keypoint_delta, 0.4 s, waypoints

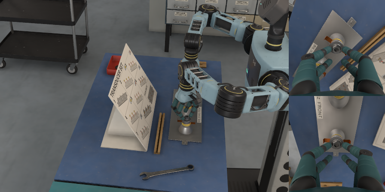R 228 1077 1642, 0 100 0, -100 0 6, 25, tips 19 -20 131, 19 21 132, -19 20 131, -19 -20 131. L 188 1078 1400, 0 100 0, -86 0 -51, 24, tips 19 20 131, 19 -20 131, -19 -20 131, -19 19 131. Base. Camera 1164, 1 58 82, 100 -2 0

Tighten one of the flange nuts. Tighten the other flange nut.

R486500495486501534512501465t500500500i500500500m500500500r500500500 L491499488530500483469500516i500499500m500500500r500500500 B500500500
